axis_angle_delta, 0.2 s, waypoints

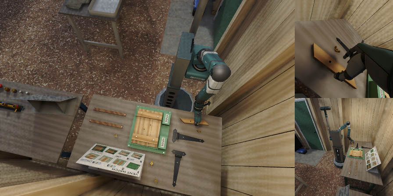R 131 -383 895, 0 0 -100, 14 -99 0, 40, tips 15 9 124, 15 84 125, 6 44 74. Base. Camera -174 -801 2198, -10 37 -92, 97 23 -1

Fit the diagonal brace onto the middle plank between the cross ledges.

position: 0.0 0.0 -0.4; rotation: -0.38 0.34 0.86 0.7; gripper: 4.0; thumb: 0.0 0.0 0.0; index: 0.1 -0.1 0.0; middle: 0.0 0.0 -0.1
base: 0.0 0.0 0.0
